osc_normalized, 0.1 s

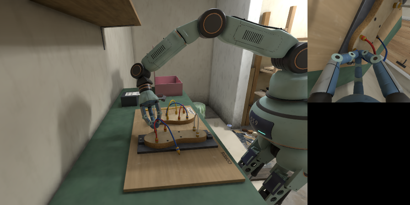R 572 45 78, -18 59 -79, 0 80 60, 0, tips 0 -8 146, 6 2 149, -6 2 148. Base. Camera 593 605 393, -4 -93 -36, -100 6 -5

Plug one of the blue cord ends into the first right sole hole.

[0.000, 0.000, 0.000, 0.000, 0.000, 0.000, 0.99, 0.000, 0.007, -0.007, -0.012, -0.007, -0.006, 0.007, -0.007, -0.006, 0.000, 0.000, 0.000]
